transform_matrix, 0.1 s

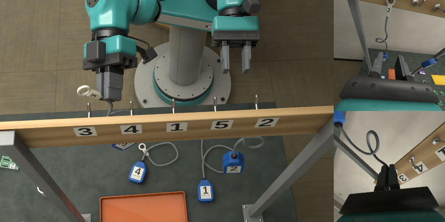R 822 -60 646, 93 21 -31, 1 81 58, 5. L 676 171 593, 95 20 -25, 20 -98 -2, 31. Camera 1169 108 1379, -42 -7 -91, -20 98 2
right matrix: -0.372 0.008 0.928 0.822 0.540 0.815 0.210 -0.060 -0.755 0.580 -0.307 0.646; gripper: 0.005
left matrix: 0.250 0.201 0.947 0.676 0.035 -0.979 0.199 0.171 0.968 -0.017 -0.252 0.593; gripper: 0.031

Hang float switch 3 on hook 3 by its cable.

right matrix: -0.364 0.000 0.932 0.828 0.514 0.834 0.200 -0.055 -0.777 0.551 -0.303 0.646; gripper: 0.000
left matrix: 0.250 0.203 0.947 0.676 0.036 -0.979 0.200 0.171 0.968 -0.016 -0.252 0.593
